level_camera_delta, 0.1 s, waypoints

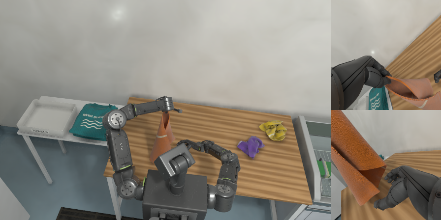R 149 1506 1093, -83 47 -30, -34 0 94, 59, tips 12 3 105, 18 75 105, 3 75 105, -11 75 102, -23 75 92. L 44 1157 1106, -10 99 9, -9 8 -99, 0, tips 11 -35 105, 19 -42 106, 4 -43 106, -11 -38 102, -24 -40 92. Base. Camera 1651, 2 72 69, 100 -3 0

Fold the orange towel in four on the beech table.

R499500501500501500501t500500500i500500500m500500500r500500500l500502499 L499500501500500500500t506468481i497519490m500510494r500499500l500499500 B500500500
